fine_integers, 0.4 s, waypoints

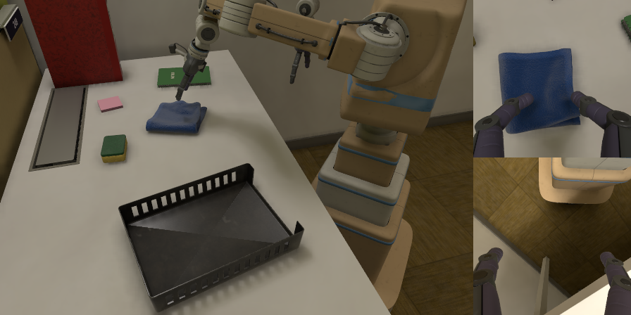R 335 -154 73, 0 0 -100, 0 100 0, 126, tips 0 -74 146, 0 74 147. L 594 225 99, 39 12 -91, 30 -95 0, 50, tips 0 33 146, 0 -33 147. Camera -76 1031 672, 39 -67 -64, -86 -50 0
33523,-15425,7268,13,-31392,20,12610,0,-7440,14611,0,7366,14673,59407,22545,9857,-29823,-4536,-6319,4953,0,3330,14596,0,-3282,14660

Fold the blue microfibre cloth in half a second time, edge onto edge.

33536,-15451,7262,15,-31404,19,12610,0,-7436,14613,0,7360,14675,59611,22423,9477,-29808,-4549,-6300,4541,0,3032,14596,0,-2883,14660
